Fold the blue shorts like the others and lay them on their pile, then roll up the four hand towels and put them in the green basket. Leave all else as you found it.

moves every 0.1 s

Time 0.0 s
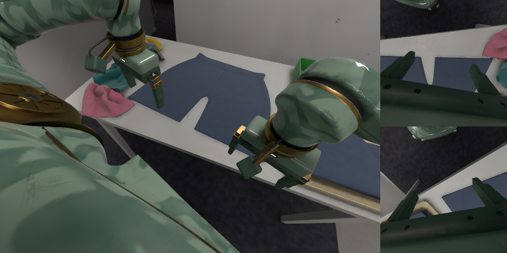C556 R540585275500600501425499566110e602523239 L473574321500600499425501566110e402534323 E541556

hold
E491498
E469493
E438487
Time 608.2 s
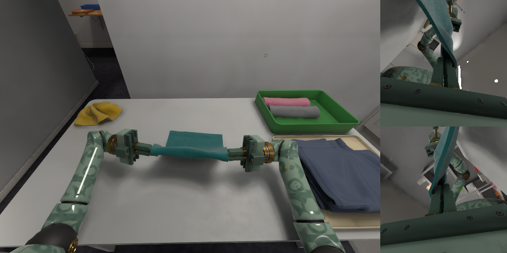C545 R527599313401497490501593463004e580612247 L478600317597497477506407537004e425608257 E500545

R500505497517498498500 L500505498517501501500
R499505496517498497500 L500506496517501502500
R500506496517499496500 L500506496517502502500
R500507495517499496500e493503498 L500507495517502501500
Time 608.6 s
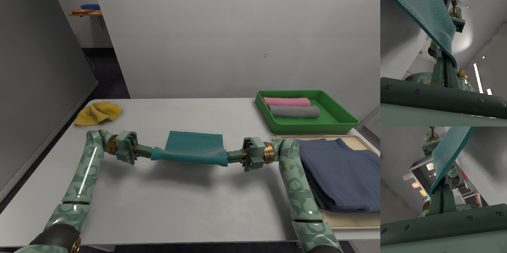C545 R526602312401505488506599487004e579613247 L478603315597505476508401512004e426608257 E500545

R500507494517498497500 L500507495517502501500
R500507494516498497500 L500508494516502502500
R500507494516498496500 L500507494516502502500
R500507494517498496500 L500507494517501501500
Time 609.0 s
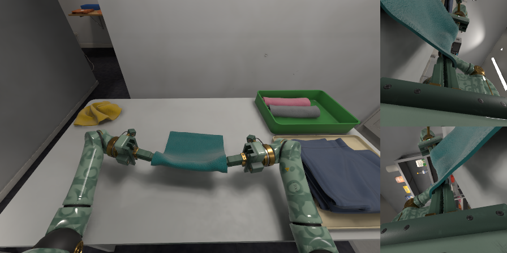C545 R526605310402513488512599512004e577614245 L478606313596513475510401487004e428610255 E500545

R500508494517498497500 L500508494517501501500e502504493
R500508494517498497500 L500509493517502502500e499503493
R500509494516498496500 L500509493516503502500e497502493
R500508494516498495500 L500508494516503503500e498502494
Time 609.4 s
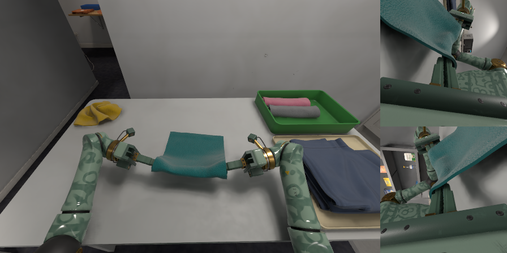C545 R526609307403521489516592535003e574615243 L478610310595521477511408462004e428611252 E500545

R500509493516497495500 L499509494516503504500
R500510493516496494500 L499509493516503504500
R500510493516496494500 L500510493516504504500
R500509493516496494500e489502493 L500511493516504504500
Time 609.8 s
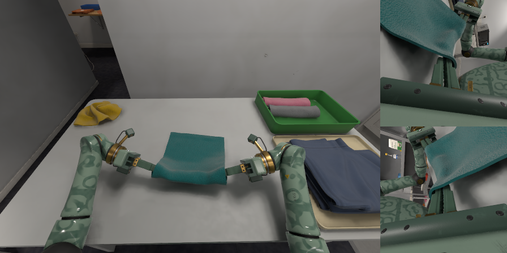C545 R526613304406532491521579557003e571616240 L478614308592532479514421441004e430612249 E500545

R500510493515496494500 L500511493516504504500
R500511492515496494500 L500510492516504504500
R500511492516496495500 L500511492516504503500
R500512491516496495500 L500511491516504503500
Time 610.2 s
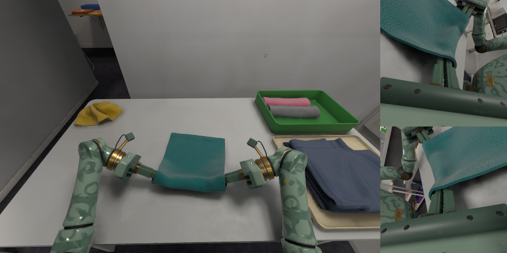C545 R526618301409541494523562575003e566617236 L478619305590541483514438423004e434614245 E500545

R500512489516495496500 L500512488516505503500
R500511489515495496500 L500512489515505502500
R500510493514495497500 L500511493514505501500e517503491
R500507502510496498500 L501508502511504501500
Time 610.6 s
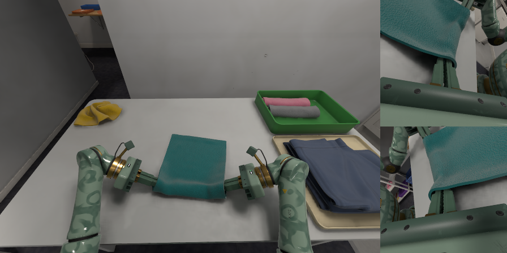C545 R526623298411546497520544588003e561618231 L478624301588546487509457410004e440616239 E500545

R500504514505498499500 L502504514
R500502517e493498516 L501501517
L500500510
R500499502
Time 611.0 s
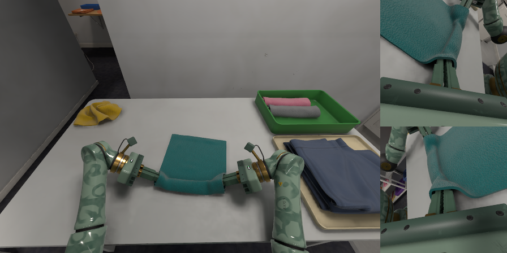C545 R526624303412547498520542589003e558617235 L479625306587547487508459409004e443615244 E500545

hold
hold
hold
R502499499500500500510 L499499500500500500509
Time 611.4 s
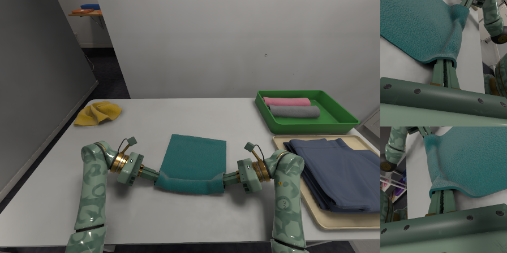C545 R526624303412547498520542589003e558617236 L479625306587547487508459409004e443615244 E500545

R504498499 L496497500500500500510
R512494500 L488493501
R519489501 L481489502
R522487501 L478488503
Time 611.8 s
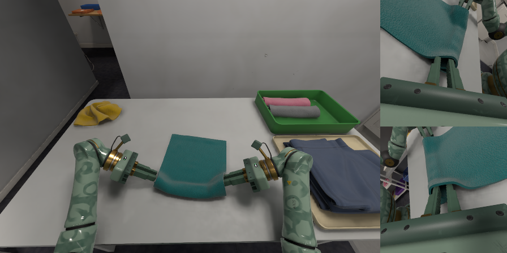C545 R532620303412547498520541589013e564617236 L473622307587547487509459409014e437615245 E500545

R521488500 L479489503
R517491500 L484491502
R511494500 L490493501
R505497500 L495496501
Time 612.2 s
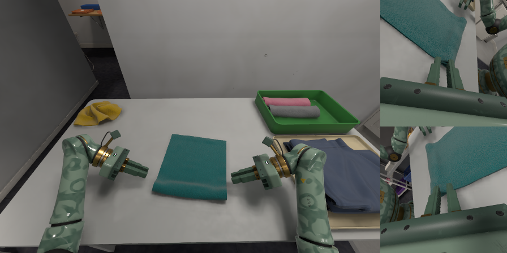C545 R538617303412547498520541589013e573616237 L467618308587547487508459409014e428613246 E500545

hold
hold
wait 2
R501500499481511499511e505499498 L500500499481490503510
R501500499461521498521 L499500499462479506520e487498497
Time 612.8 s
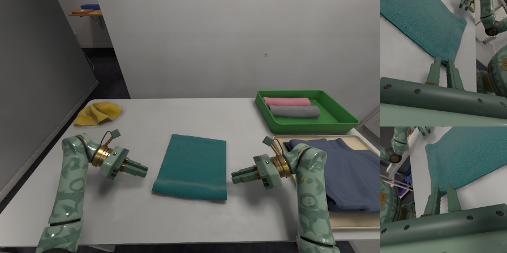C545 R539617303412547498525550583025e575616237 L467618308587547486514449415019e427613246 E500545

R500499499453525498500 L499499500454475507500
R500500500453525498510e521496497 L500499500454474506511
R500500500453526498500 L500499500454474506500
R500499499453526499511 L500499499454474506510
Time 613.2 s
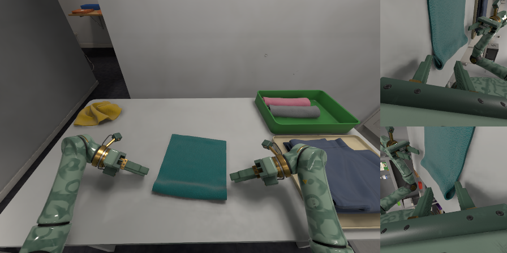C545 R539617303412548497547587517044e584614235 L467618308587547487543413476045e418611245 E500545

R501499500453525498500e520494498 L500500500454475507500e480493499
R501500500453525498500 L500500500454475507500
R500500500453525498500 L499499500453474506500
R500499499454526498500e520492498 L499499499454474506500e482491500
